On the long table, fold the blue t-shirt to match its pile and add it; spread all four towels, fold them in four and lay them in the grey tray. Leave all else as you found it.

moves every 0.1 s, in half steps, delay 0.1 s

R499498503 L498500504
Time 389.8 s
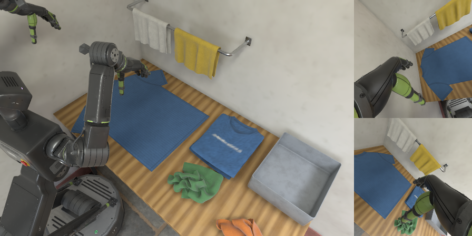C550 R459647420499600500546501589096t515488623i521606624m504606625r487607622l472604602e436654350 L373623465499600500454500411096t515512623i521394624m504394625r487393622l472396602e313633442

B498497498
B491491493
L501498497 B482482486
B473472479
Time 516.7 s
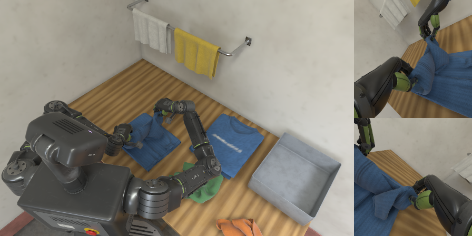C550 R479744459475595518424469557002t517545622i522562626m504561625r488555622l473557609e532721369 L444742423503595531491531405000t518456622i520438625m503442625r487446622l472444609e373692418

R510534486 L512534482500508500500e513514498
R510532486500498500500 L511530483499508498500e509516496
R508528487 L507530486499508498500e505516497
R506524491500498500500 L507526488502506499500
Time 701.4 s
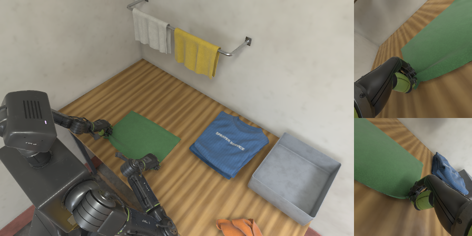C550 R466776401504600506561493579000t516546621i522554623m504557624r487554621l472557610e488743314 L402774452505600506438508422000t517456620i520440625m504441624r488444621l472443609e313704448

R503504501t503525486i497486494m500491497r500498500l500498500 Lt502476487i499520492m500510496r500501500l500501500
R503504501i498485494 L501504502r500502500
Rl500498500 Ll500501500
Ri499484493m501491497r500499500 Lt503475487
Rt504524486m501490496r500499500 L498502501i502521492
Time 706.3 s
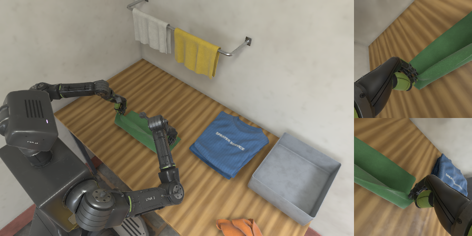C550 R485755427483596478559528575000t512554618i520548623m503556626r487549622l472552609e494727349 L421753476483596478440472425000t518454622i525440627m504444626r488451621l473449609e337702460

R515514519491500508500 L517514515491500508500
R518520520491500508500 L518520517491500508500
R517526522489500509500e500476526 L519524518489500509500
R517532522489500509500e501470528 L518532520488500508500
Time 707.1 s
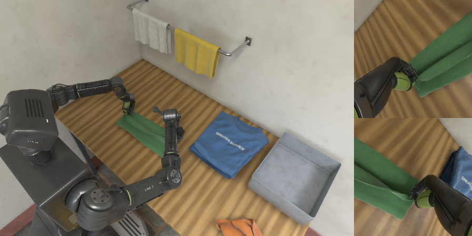C550 R492767436471588462554548569000t512554618i520548623m503556626r487549622l472552609e490719362 L427766484471588463445453431000t518454622i525440627m504444625r488451621l473449609e356707461

R506512506493500507500t507519489 L506512506491500508500t502472484i495524490
R504504499t506511494i500493497m501492496r500502500l500502500 Lt500480489i495519492m501508496r500498500l500498500
Rt504495502i500503500m501497498r500507500l500505500 L501498497t499497498i497510496m500502498r500494500l499494500
Rt503483506i500510503m501502500r500508500l500509500 Lt497509502i501503499m500497500r500492500l500493500
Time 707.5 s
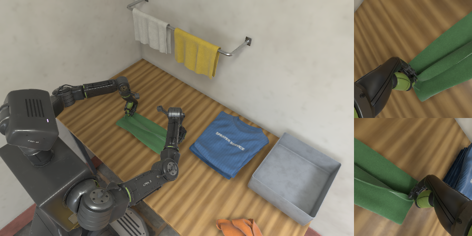C550 R493770438467585458552553567000t512554618i521548623m503557626r487550622l472553609e488717365 L428768485467585458447447434000t518455622i520439627m504445625r488450621l473448609e360707461

Rt503480506i500510502r500507500l501506500 Lt497511503r500492500l500494500
Rt504477507r500504500l500505500 Lt497511503i500502499m500496501l500495500
Rt505475507i500507502l500502500 Lt498506501
Rt503488503i500503501m500499499 Lt499501500l500498500
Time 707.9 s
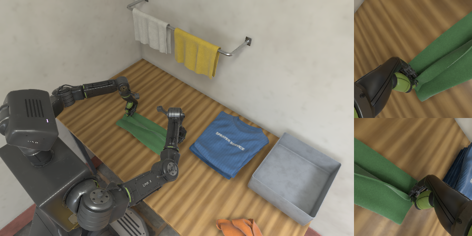C550 R493770438467585458552553567008t515536624i521557625m504559626r487558621l472560609e488717365 L428768485467585458447447434009t515466625i521442625m504441625r488441621l472440609e360707461

Rt500498500i500505501m500503499r500504500l500503500 Lt500502499i500497500m500497500r500497500l500496500
Rt499503499
Ri500505500m500503499r500503500 Li500497500
Rt499502499m500502499
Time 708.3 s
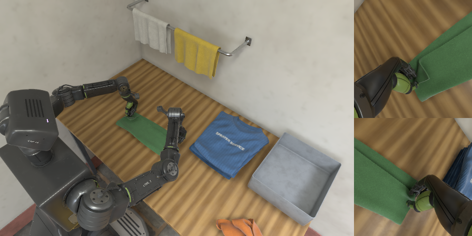C550 R493770438467585458552553567016t516531625i521562626m504562625r487562621l472563609e488717365 L428768485467585458447447434014t515468624i521440625m504439625r488438621l472436609e360707461

Rt499498500i500505500m500503500r500503500l500503500 Lt500503500i500497500m500497500r500497500l500497500
Rt499498500i500503500m500502501 Li500497500
Ri500501500
Ri500499500
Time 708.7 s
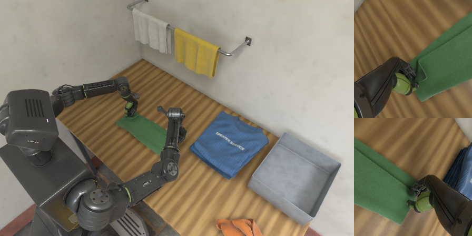C550 R493770438467585458552553567020t515530625i521566625m504565625r487565621l472566609e488717365 L428768485467585458447447434020t515471624i521436625m504436625r488435621l472433609e360707461

Rt500497500i500501500m500502500r500502500l500503500 Lt500502500i500497500m500498500r500497500l500497500
R499496496
L499496498
hold
Rt500498500i500502500m500502500r500503500l500502500 L501496497t501503500i500498500m500497500r500498500l500498500
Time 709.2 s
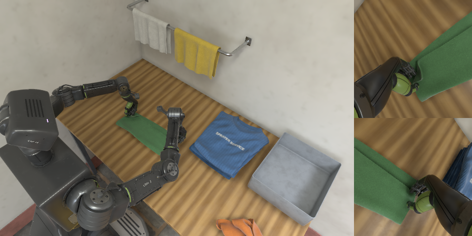C550 R493770438467585458552553567025t515527625i521567625m504566625r487567622l472569609e488717365 L428768485467585458447447434024t514472624i521433625m504434625r488433621l472431609e360707461

L501496497
R499496498m500502500r500502500
hold
Rt500497500i500502500m500502500r500502500l500503500 Lt500502500i500498500m500498500r500498500l500498500
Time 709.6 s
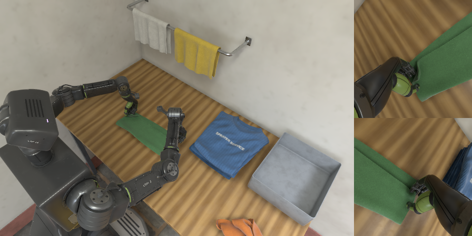C550 R493770438467585458552553567030t515524625i521570625m504569625r487570622l472572609e488717365 L428768486467585458447447434030t515476624i521431625m504430625r488430621l472428609e360707461

Rm500502500 L501496497
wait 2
Rt500498500i500502500m500502500r500502500l500502500 Lt500502500i500498500m500498500r500498500l500498500
R501496497 L499496496
hold
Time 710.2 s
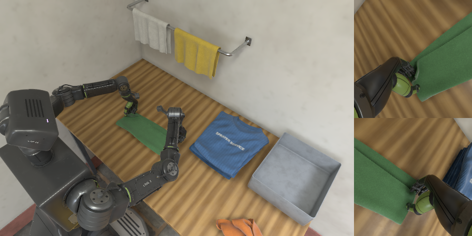C550 R493770438467585458552553567035t515522625i521572626m504572625r487573622l472575609e488717365 L428768485467585458447447434034t515478624i521428625m504428625r488428621l472426609e360707461

R499496496 L499496498
hold
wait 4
R498496497 L499496496
hold
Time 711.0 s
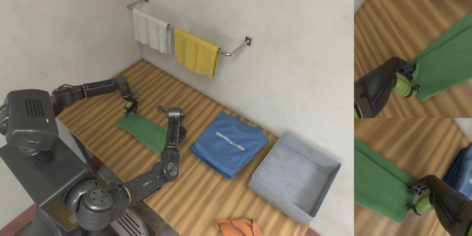C550 R493769438467585458552553567036t514521625i521573626m504572625r487573622l472575609e488717365 L428768485467585458447447434035t515478624i521428625m504427625r488427621l472425609e360707461

hold
hold
R503484498503500498500 L509494506503500498500
R503470498507500496500 L517490515507500493500
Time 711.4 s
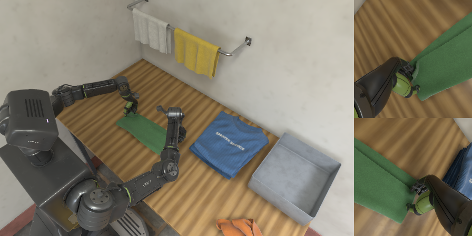C550 R493767438468586460553551567036t514521625i521573626m504572625r487573622l472575609e489717365 L429767487468586460447449433035t515478624i521428625m504427625r488427621l472425609e360707461

R503466498510500493500 L519484518511500491500
R502468496509500492500 L515482516513500491500
R498476494509500492500 L509480511513500491500
R491484489512500492500 L506476506514502488500
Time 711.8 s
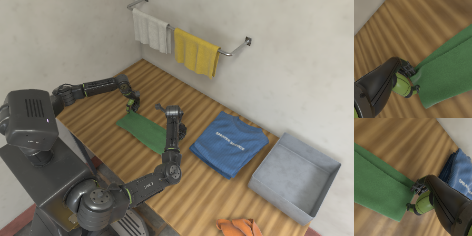C550 R493762438473590466556543571036t514521625i521573626m504572625r487573622l472575609e491717361 L433764491474591468443459429035t515478624i521428625m504427625r488427621l472425609e360706461

R480490477512500492500 L501470502516504487500
R469490468511500491500 L497462499517504486500
R460494457511500491500 L496458498517504486500
R454496451512500492500 L497456499516504485500
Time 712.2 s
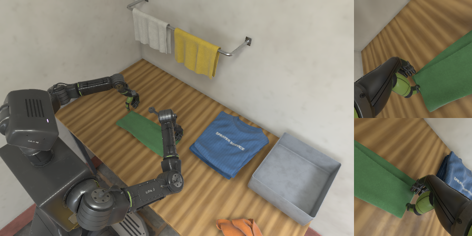C550 R486761431480595474558532574036t514521625i521573626m504572625r487573622l472575609e494724353 L433756492483597481437474426035t515478624i521428625m504427625r488427621l472425609e352705462

R456498455510500493500 L494458499515506486500
R462500460508500495500 L492464495515508486500
R468506466507500496500e503516472 L489470490514512488500
R471512471505500497500 L484472487512516490500
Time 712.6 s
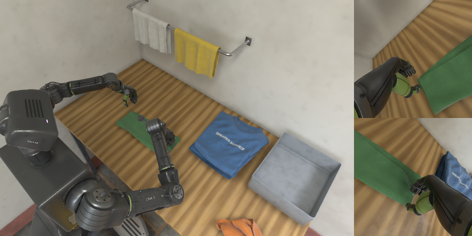C550 R479762424484597480560526576036t514521625i521573626m504572625r487573622l472575609e494729344 L432750492491599491431487429035t515478624i521428625m504427625r488427621l472425609e344703461

R476514475505500497500 L482474483510514489500
R479516478503500498500 L481478482508512490500
R482516480503500498500 L481482479507512493500
R484516482 L484484482507510493500
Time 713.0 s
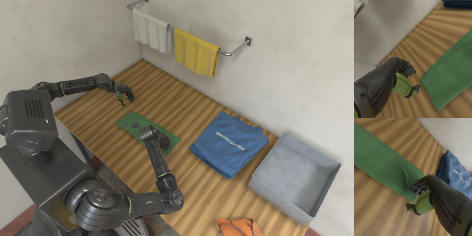C550 R474765420486598483560522577036t514521625i521573626m504572625r487573622l472575609e493732340 L428745488498600498424497435035t515478624i521428625m504427625r488427621l472425609e335701460

R491508489502500499500 L490490488504506495500
R497502495
hold
hold
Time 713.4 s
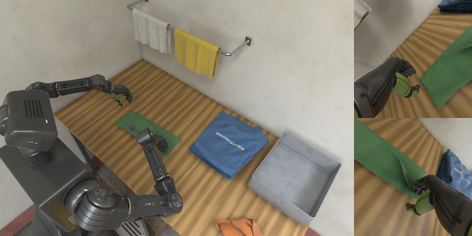C550 R473767419487598484560521577036t514521625i521573626m504572625r487573622l472575609e493733339 L427744487500600500422500438035t515478624i521428625m504427625r488427621l472425609e332700459

hold
hold
hold
R507490503498500501500
R513484508497500502500
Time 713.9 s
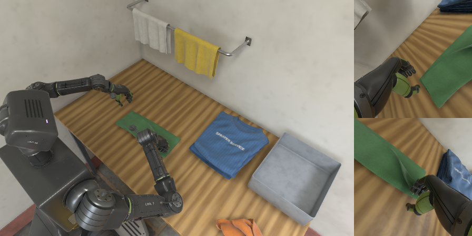C550 R474765419486598483560522577036t514521625i521573626m504572625r487573622l472575609e493733339 L426744487500600500422500437035t515478624i521428625m504427625r488427621l472425609e332700459

R516482513495500503500
R517482515495500503500
R517482515496500505500
R520484516495500503500
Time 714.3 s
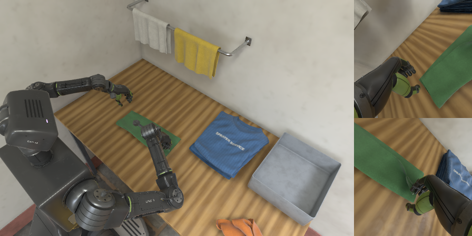C550 R477763422484597479560526576036t514521625i521573626m504572625r487573622l472575609e494730344 L426745487500600500422500437035t515478624i521428625m504427625r488427621l472425609e332700459

R522484519495500503500
R523484521493500504500
R527488523494500506500
R528492525494500506500m500501500
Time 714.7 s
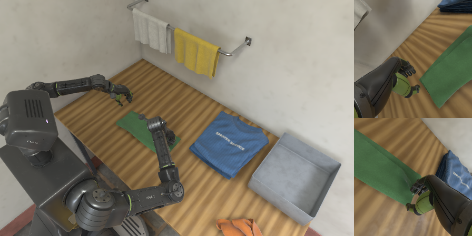C550 R482760427480595475559532574036t514521625i521573626m504572625r487573622l472575609e494726349 L426744487500600500422500437035t515478624i521428625m504427625r488427621l472425609e332700459

R529498526492500505500
R529502526492500505500t501499500i500501500m500501500r500501500l501501500
R529508526493500507500
R529510526493500507500t500498500m500501500l500501500
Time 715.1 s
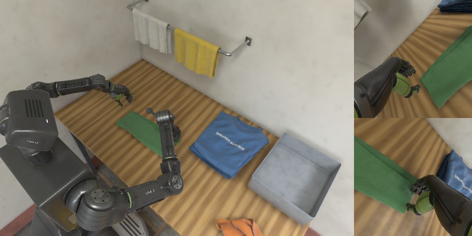C550 R488761433475592469557540572038t515521625i521573626m504573625r487574622l473576609e493722356 L426744487500600500422500437035t515478624i521428625m504427625r488427621l472425609e332700459

R528512525492500505500
R525514524493500504500t500498500i500502500m500502500r500502500l500502500
R523512521495500503500
R521510517497500502500t500497500i500504500m500504500r500504500l500504500
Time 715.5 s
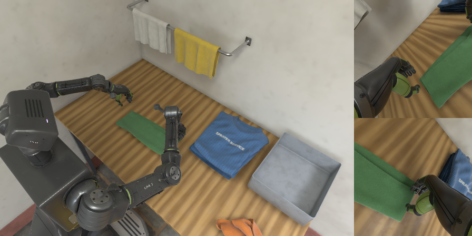C550 R494764439471588463555547569041t515519625i521575626m504575625r487576622l473578609e490717363 L426745487500600500422500437035t515478624i521428625m504427625r488427621l472425609e332700459

R519510514
R518510512t500496500i500504500m500504500r500504500l500504500
R514510510
R513510508
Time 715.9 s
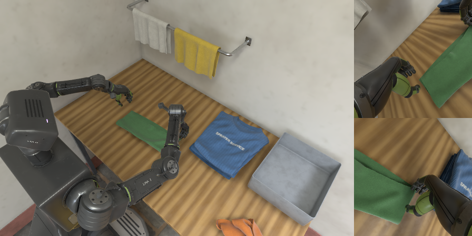C550 R498767442471588463555547569049t515515625i522579626m504579625r487580622l472582610e488714367 L426744487500600500422500437035t515478624i521428625m504427625r488427621l472425609e332700459

hold
hold
hold
hold
R501498497 L501498494500508500500t500501500i500499500l500499500
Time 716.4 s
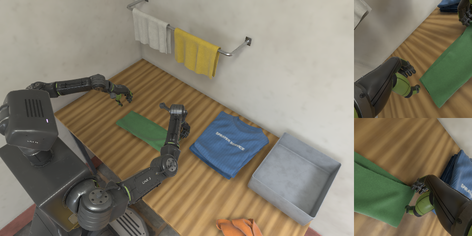C550 R499767443471588463555547569050t515515625i522579626m504580625r487580622l473582610e488713368 L426744487500600500422500437035t515478624i521428625m504427625r488427621l472425609e332700459

L502498492500514500500t500502500m500499500r500499500
L501498490500518500500e496492501
L501498490500520500500i500499500r500498500l500499500
L502500489502522499500r500499500
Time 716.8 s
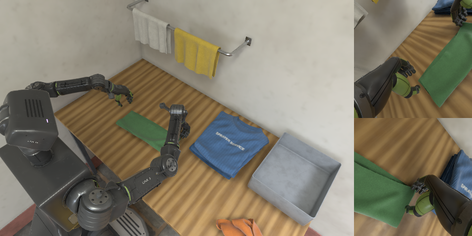C550 R499767443471588463555547569050t515515625i522579626m504580625r487580622l473582610e487713368 L427745486500600500416500446038t515480624i521427625m504427625r488426621l472425609e331699459

L502502489502522499500t500502500i500498500m500499500r500499500l500498500
L502502489500524500500r500499500
L502504489500526500500i500498500m500498500r500498500l500498500
L502506489500530500500
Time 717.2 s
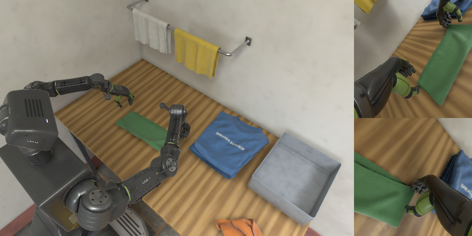C550 R499768443471588463555547569050t515515625i522579626m504580625r487580622l473582610e487713368 L427746484500600500407500462041t515481624i521425625m504426625r488425621l472423609e330699459

L501508487500532500500t500502501i500498500m500498500r500498500l501498500
L501510487500532500500i500499500
L502512489500534500500t500502500i500498500m500498500r500498500l500498500
L502514489500536500500
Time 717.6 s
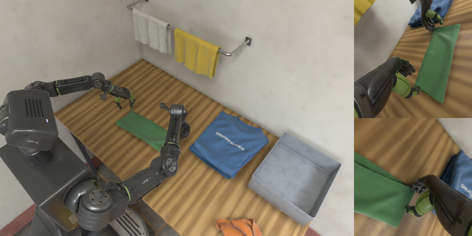C550 R499768443471588463555547569050t515515625i522579626m504580625r487580622l473582610e487713368 L427748482500600500401500485045t515483625i521423625m503424625r488423621l473421609e332700459

L502516489502536499500t500502500i500498500m501498500r500498500l500498500
L502518492502534499500
L500520493500534500500t500502500i500498500m500498500r500498500l500498500
L501520494500534500500
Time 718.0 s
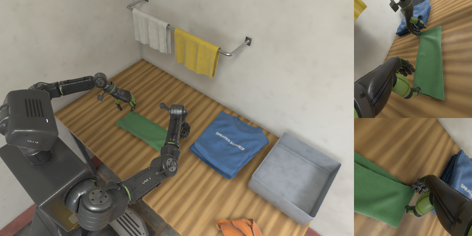C550 R499768443471588463555547569050t515515625i522579626m504580625r487580622l473582610e487713368 L428753481500600500401500515049t514485625i521421625m504421626r488421621l473419609e335703459

L499520496500532500500t501501500m500498500
L499520496500530500500i500499500r500499500l500499500
L501520497500528500500e527508504
L501526497502526499500e524508504
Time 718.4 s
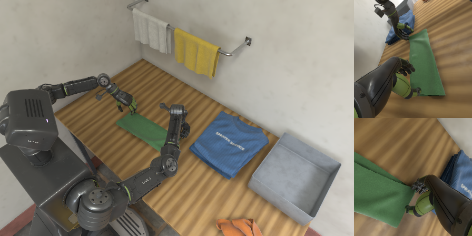C550 R499768443471588463555547569050t515515625i522579626m504580625r487580622l473582610e487713368 L428758480500600500406500535051t515486624i521420625m504420626r487420621l472418609e339705460

L501530497502524499500
L499534496500522500500
L501534497500520500500
L501536497500518500500
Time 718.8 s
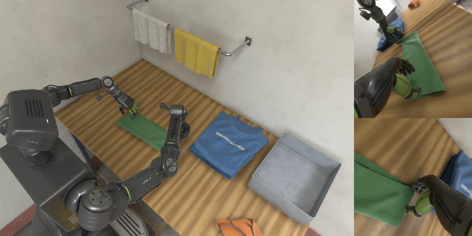C550 R499768443471588463555547569050t515515625i522579626m504580625r487580622l473582610e488713368 L428765480500600500414500551052t515486625i521420625m504419626r487419621l472417609e344709459

L501532497501516502500
L499518498501510502500
hold
hold
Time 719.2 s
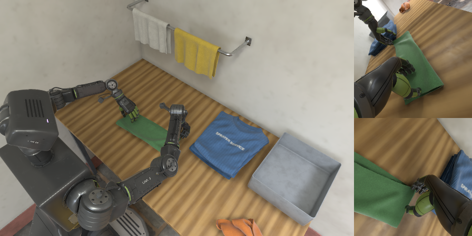C550 R499768443471588463555547569050t515515625i522579626m504580625r487580622l473582610e488713368 L428771480500600500420500559052t515486625i521420625m504419626r487419621l472417609e348711459

hold
L504502495502498499500
L506506494
L504504495
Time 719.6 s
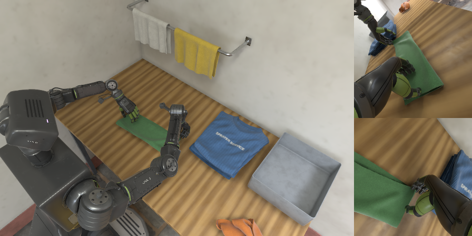C550 R499768443471588463555547569050t515515625i522579626m504580625r487580622l473582610e488714368 L428772480500600500419500559052t515486625i521420625m504419626r487419621l472417609e348711459

hold
L501498497
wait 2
L501500497
L501502497
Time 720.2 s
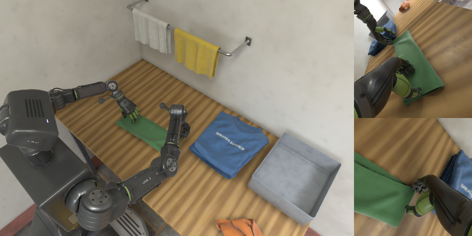C550 R499768443471588463555547569050t515515625i522579626m504580625r487580622l473582610e488713368 L429772480500600500419500559052t515486625i521420625m504419626r487419621l472417609e348711459

L501504497
L501504497
L501504497
L501504497t499500500
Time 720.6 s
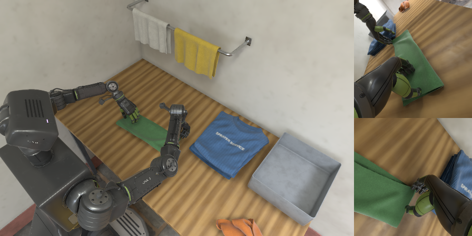C550 R499767443471588463555547569050t515515625i522579626m504580625r487580622l473582610e487713368 L429773480500600500419500559052t515487625i521420625m504420625r487419621l472417609e348712459

hold
L499504498t499499500r500504500l500504500
Lt500493499i500503500m500502500r500506500l500506500
Lt500487498i500506499m500504499
Lt501483497i500509499m500505499
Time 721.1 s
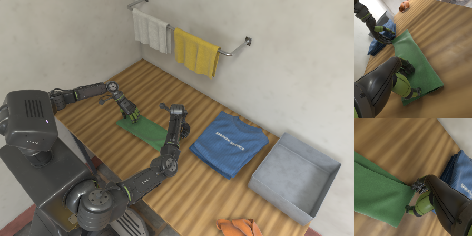C550 R499767443471588463555547569050t515515625i522579626m504580625r487580622l473582610e487713368 L429773480501600500419500559049t515485624i521421625m504420625r487423621l472422609e348712459

Lt501483497i500510499m500506499r500503500l500503500
L498504497t501488498i500509499m500506500r500504500l500504500
Lt500496500i500505500r500505500l500505500
Ri499500500 Lt499501501r500505500l500504500
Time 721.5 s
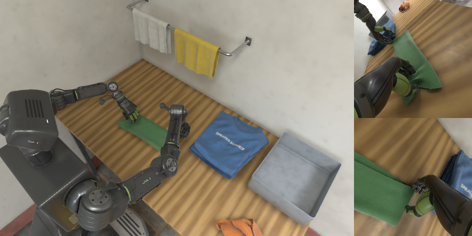C550 R499767443471588463555547569050t515515625i522579626m504580625r487580622l473582610e487713368 L429774480501600500419501559025t516469622i521429624m504427624r488428621l472427609e348712459

Lt499502501l500503500
Lt499504501i500501500r500501500l500501500
L496506498t499507502i500499501m500500501r500497500l500497500
Lt499509502i500497501m500499501r500495500l500495500
